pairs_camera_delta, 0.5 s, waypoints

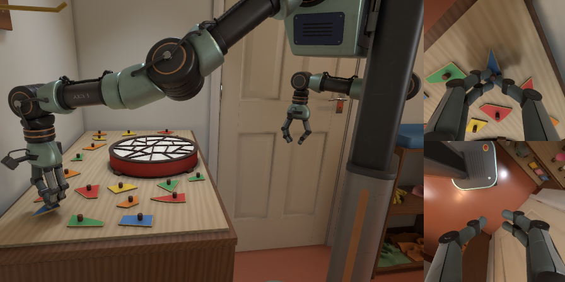R 336 -5 1122, -4 96 29, -79 -21 58, 25, tips 0 -22 146, 12 21 146, -12 21 146. L -385 138 661, -3 96 29, -88 -16 44, 3, tips 0 9 144, 12 -13 147, -12 -8 145. Base. Camera 382, 3 -96 -29

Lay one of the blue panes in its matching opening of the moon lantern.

R: position x=+0 y=+0 z=+0 grip=-1 thumb thumb_x=+0 thumb_y=+0 thumb_z=+0 index index_x=+0 index_y=+0 index_z=+1 middle middle_x=+0 middle_y=+0 middle_z=+1 | L: position x=+43 y=-84 z=+64 rotation rx=-1.5 ry=+41.7 rz=+12.5 grip=-3 thumb thumb_x=+0 thumb_y=-5 thumb_z=-2 index index_x=+0 index_y=+6 index_z=-2 middle middle_x=+0 middle_y=+0 middle_z=+0 | base forward=+0 left=+0 turn_left=+0.0
